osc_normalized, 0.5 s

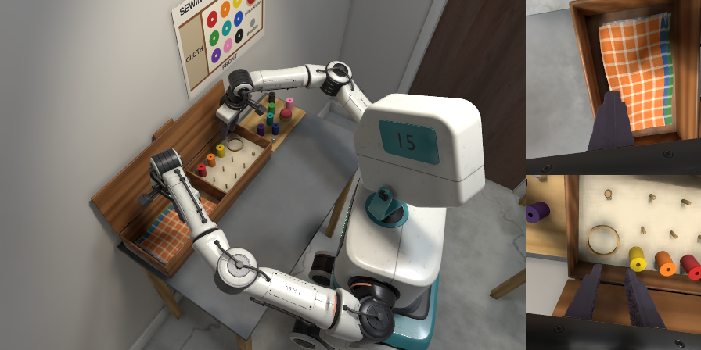R 606 -261 127, 25 -6 -97, 24 97 0, 35. L 591 95 131, 0 0 -100, 97 -24 0, 0. Base. Camera 200 529 1107, 19 -55 -81, -94 -34 1

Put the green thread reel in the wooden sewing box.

[-0.203, -0.636, 0.001, 0.000, 0.000, 0.000, 0.46, 0.000, 0.000, 0.000, 0.000, 0.000, 0.000, 1.00, 0.000, 0.000, 0.000]
